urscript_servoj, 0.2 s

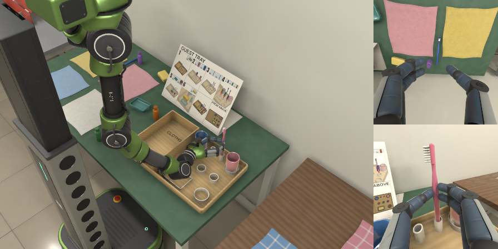R joints 37 -11 56 115 -65 -51, 462 -346 133, 93 -37 0, -37 -93 3, 5, tips 0 -12 145, 12 11 146, -12 11 146. L joints 26 26 79 -34 -84 -121, 571 525 282, 0 0 -100, 5 100 0, 40, tips 0 29 146, 12 -28 146, -12 -28 146. Torso joints 817. Base. Camera -362 -972 1312, 49 49 -72, 72 -70 0
servoj([0.6432, -0.1891, 0.9782, 2.0123, -1.1399, -0.8956]) # right
rq_move(244) # right
set_thumb([0.000, -0.012, 0.145]) # right
set_index([0.012, 0.011, 0.146]) # right
set_middle([-0.012, 0.011, 0.146]) # right
servoj([0.4500, 0.4505, 1.3739, -0.5992, -1.4635, -2.1157]) # left
rq_move(174) # left
set_thumb([0.000, 0.029, 0.146]) # left
set_index([0.012, -0.028, 0.146]) # left
set_middle([-0.012, -0.028, 0.146]) # left
set_torso([0.817])
set_base([0.000, 0.000, 0.0000])

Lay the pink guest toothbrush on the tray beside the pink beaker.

servoj([0.6429, -0.1633, 0.9176, 2.0262, -1.1538, -0.9285]) # right
rq_move(255) # right
set_thumb([0.000, -0.003, 0.141]) # right
set_index([0.012, 0.005, 0.143]) # right
set_middle([-0.012, 0.004, 0.143]) # right
rq_move(175) # left
set_index([0.012, -0.027, 0.146]) # left
set_middle([-0.012, -0.027, 0.146]) # left
set_base([0.000, 0.000, 0.0001])
